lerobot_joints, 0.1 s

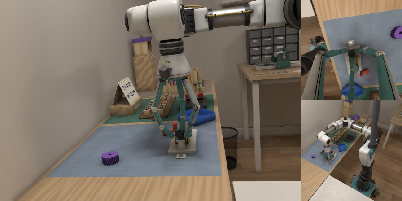R joints 98 5 -89 91 -89 91 -58, 439 152 57, 0 0 -100, 81 -59 0, 31, tips 0 -22 199, 20 11 200, -19 11 200. Torso joints 250. Camera 339 811 311, 24 -94 -23, -97 -22 -12
{"j1.pos": 98.2, "j2.pos": 5.1, "j3.pos": -88.8, "j4.pos": 91.1, "j5.pos": -89.3, "j6.pos": 91.3, "j7.pos": -58.0, "grip.pos": 18, "thumb_x.pos": 0.0, "thumb_y.pos": -22.0, "thumb_z.pos": 199.5, "index_x.pos": 19.6, "index_y.pos": 10.8, "index_z.pos": 199.7, "middle_x.pos": -19.1, "middle_y.pos": 10.7, "middle_z.pos": 199.7, "t1.pos": 249.5}

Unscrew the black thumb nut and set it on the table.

{"j1.pos": 98.3, "j2.pos": 5.2, "j3.pos": -88.9, "j4.pos": 91.0, "j5.pos": -89.3, "j6.pos": 91.0, "j7.pos": -21.1, "grip.pos": 18, "thumb_x.pos": 0.0, "thumb_y.pos": -22.0, "thumb_z.pos": 199.5, "index_x.pos": 19.7, "index_y.pos": 10.8, "index_z.pos": 199.7, "middle_x.pos": -18.6, "middle_y.pos": 10.3, "middle_z.pos": 199.6, "t1.pos": 249.5}
